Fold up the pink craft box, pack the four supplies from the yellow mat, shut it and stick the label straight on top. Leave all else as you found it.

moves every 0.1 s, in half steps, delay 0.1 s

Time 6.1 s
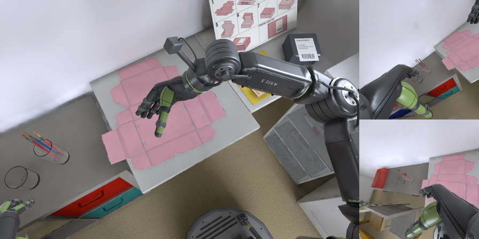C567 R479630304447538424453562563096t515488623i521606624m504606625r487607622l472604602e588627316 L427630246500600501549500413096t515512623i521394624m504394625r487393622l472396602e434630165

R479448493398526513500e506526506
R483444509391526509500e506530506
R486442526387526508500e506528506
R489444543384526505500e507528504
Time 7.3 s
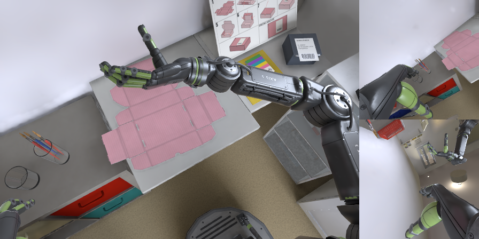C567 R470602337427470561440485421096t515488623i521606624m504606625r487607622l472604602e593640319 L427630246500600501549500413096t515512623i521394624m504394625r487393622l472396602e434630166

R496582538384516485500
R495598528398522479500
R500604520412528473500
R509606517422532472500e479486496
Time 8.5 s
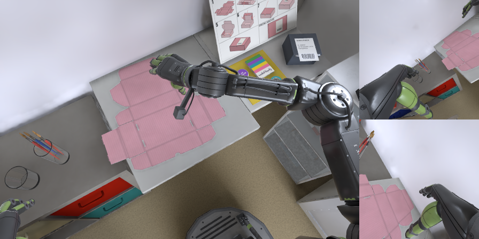C567 R490661351490596527421476557096t515488623i521606624m504606625r487607622l472604602e590635318 L427630246500600500549500413096t515512623i521394624m504394625r487393622l472396602e434630165

R564532503469542489500
R557526499474536489500
R549520495479532490500
R541514495481526490500
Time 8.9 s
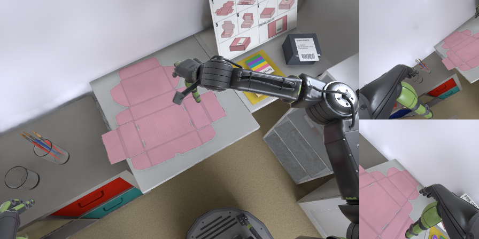C567 R504669351503600503442500582096t515488623i521606624m504606625r487607622l472604602e592635318 L427630246500600501549500413096t515512623i521394624m504394625r487393622l472396602e434630165

R532510495486520492500
R527506495491516494500e500492500
R520504497494510497500
R510500498496504499500
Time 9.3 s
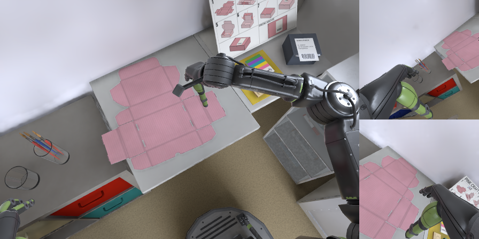C567 R511672349508599491457512590096t515488623i521606624m504606625r487607622l472604602e593634318 L427630246500600501549500413096t515512623i521394624m504394625r487393622l472396602e434630165

R504500499499502499500
R501498499
hold
hold
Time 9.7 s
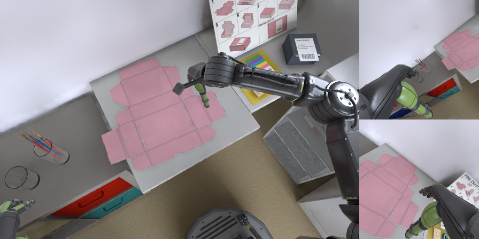C567 R512673349509599489460514590096t515488623i521606624m504606625r487607622l472604602e593634318 L427630246500600501549500413096t515512623i521394624m504394625r487393622l472396602e434630165

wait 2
R506496500
R507496498
R504496499
hold
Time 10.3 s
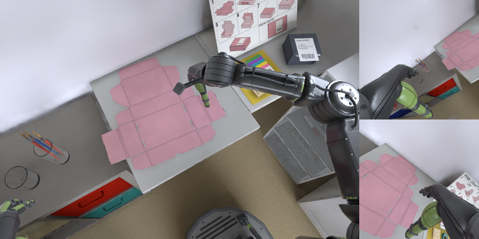C567 R513672349509599489460514590096t515488623i521606624m504606625r487607622l472604602e594634318 L427630246500600501549500413096t515512623i521394624m504394625r487393622l472396602e434630165

hold
R513542515 L501532531500504500500t500497501i500503501m500504500r500504500l500502501
R525588532 L498568565499510501500t500489501i500512501m500512500r500512500l500509505
R530608540 L497584581499512501500t500488501m500512500r500512500l500508504
R528604541e521548501 L497582581500510503500t500487500i500512500m500512500r500512500l500507503
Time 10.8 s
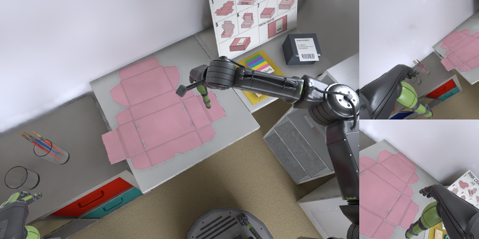C567 R515682352509599489460514590096t515488623i521606624m504606625r487607622l472604602e596639319 L426637252500600500546500411095t515509624i521399626m504398625r488398622l472398604e434631168

R526602536e514542500 L497580575501510501500t500489500i500510500m500512500r500512500l501511503
R527596532 L496578574501510501500i500506500m500507500r500507500l500505502
R522568524 L496578574500510503500t500487500i500507500r500507500l500505501
R513538515 L499580576500510503500t500495500i500503500m500504500r500504500e495510554
